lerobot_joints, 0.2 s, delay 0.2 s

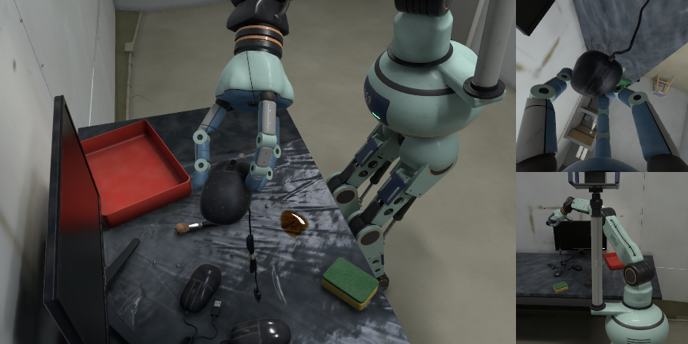R joints -41 44 47 -154 -42 47, 555 592 1175, 28 71 -65, -93 36 0, 36, tips 0 -56 152, 7 10 147, -7 7 146. Torso joints 278. Camera 632 981 1544, -17 -72 -67, -97 24 -2
{"j1.pos": -40.9, "j2.pos": 43.7, "j3.pos": 46.5, "j4.pos": -153.6, "j5.pos": -42.4, "j6.pos": 46.7, "grip.pos": 25, "thumb_x.pos": 0.0, "thumb_y.pos": -56.2, "thumb_z.pos": 152.5, "index_x.pos": 6.6, "index_y.pos": 9.6, "index_z.pos": 146.7, "middle_x.pos": -6.9, "middle_y.pos": 6.9, "middle_z.pos": 146.2, "t1.pos": 278.0}

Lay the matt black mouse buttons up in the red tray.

{"j1.pos": -37.3, "j2.pos": 39.1, "j3.pos": 54.3, "j4.pos": -150.0, "j5.pos": -40.4, "j6.pos": 42.0, "grip.pos": 15, "thumb_x.pos": 0.0, "thumb_y.pos": -34.7, "thumb_z.pos": 151.7, "index_x.pos": 0.9, "index_y.pos": -2.5, "index_z.pos": 141.4, "middle_x.pos": -1.2, "middle_y.pos": -6.5, "middle_z.pos": 139.7, "t1.pos": 278.0}
